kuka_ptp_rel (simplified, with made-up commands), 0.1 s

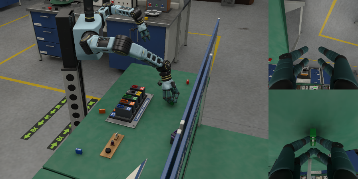R joints -65 137 32 87 83 -52 8, 570 -399 33, 27 -34 -90, 79 62 0, 7, tips 19 -12 129, 19 11 130, -19 6 129, -19 -3 129. L joints 98 83 -93 129 -102 75 132, 453 297 161, 40 -4 -91, 10 99 0, 25, tips 19 21 131, 19 -20 131, -19 -21 131, -19 20 131. Torso joints 648. Base. Camera 318 -1679 939, 1 84 -54, 100 -2 -1

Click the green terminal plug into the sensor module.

R: PTP_REL {A1 0.39, A2 -0.22, A3 -0.03, A4 0.19, A5 0.10, A6 -0.21, A7 -0.25}
R: GRIP(0.0)
L: GRIP(25.7)
